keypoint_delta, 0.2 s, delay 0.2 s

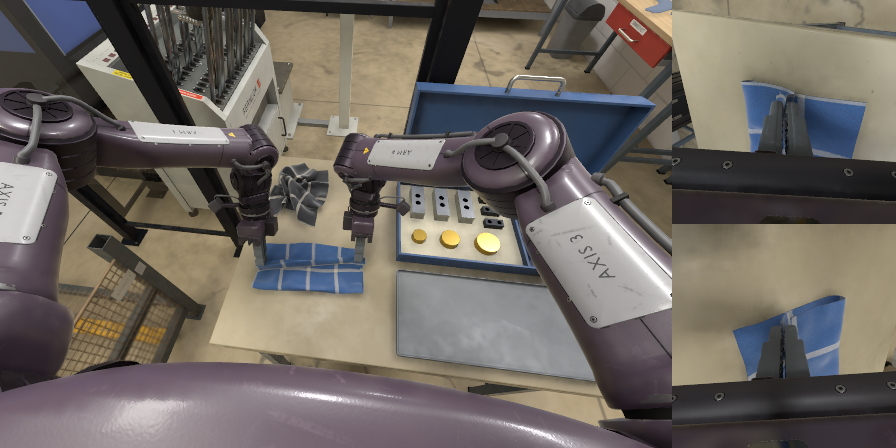R 57 618 323, -6 88 -47, -10 -47 -87, 2. L -183 616 313, -2 88 -47, 11 47 88, 3. Base. Head 7 56. Camera 648, 0 83 56, 100 0 0

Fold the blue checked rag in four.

R501504504501497494502501502 L498503502499502502498497494 B500500500
